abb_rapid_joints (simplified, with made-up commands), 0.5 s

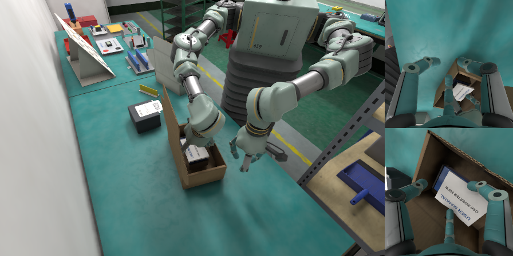R joints 89 13 -106 52 -126 129 136, 551 -187 84, -37 -27 -89, 72 53 -46, 85, tips 0 -55 147, 41 25 147, -41 27 147. L joints 100 0 -116 53 -93 91 23, 613 7 130, 0 0 -100, 100 4 0, 40, tips 0 28 147, 24 -14 147, -24 -14 146. Torso joints 332. Base. Camera 1010 -50 655, -66 -20 -72, -32 95 3
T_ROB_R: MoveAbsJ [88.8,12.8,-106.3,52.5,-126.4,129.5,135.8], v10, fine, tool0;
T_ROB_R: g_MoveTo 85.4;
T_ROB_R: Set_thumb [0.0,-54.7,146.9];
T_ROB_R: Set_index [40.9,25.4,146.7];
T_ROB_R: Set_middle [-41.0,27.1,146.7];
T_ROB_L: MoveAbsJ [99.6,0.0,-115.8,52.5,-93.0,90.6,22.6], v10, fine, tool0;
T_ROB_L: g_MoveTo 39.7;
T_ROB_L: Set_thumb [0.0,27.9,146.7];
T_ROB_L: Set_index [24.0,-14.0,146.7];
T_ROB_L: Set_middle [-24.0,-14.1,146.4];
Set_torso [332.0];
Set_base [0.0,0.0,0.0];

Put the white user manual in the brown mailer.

T_ROB_R: MoveAbsJ [88.8,12.8,-106.3,52.4,-126.3,129.5,135.8], v10, fine, tool0;
T_ROB_R: g_MoveTo 96.1;
T_ROB_R: Set_thumb [0.0,-59.9,146.8];
T_ROB_R: Set_index [43.3,32.3,147.0];
T_ROB_R: Set_middle [-42.6,35.0,146.8];
T_ROB_L: Set_thumb [0.0,27.5,147.0];
T_ROB_L: Set_index [24.3,-14.2,146.8];
T_ROB_L: Set_middle [-24.3,-14.3,146.5];
Set_base [-0.1,0.0,0.0];
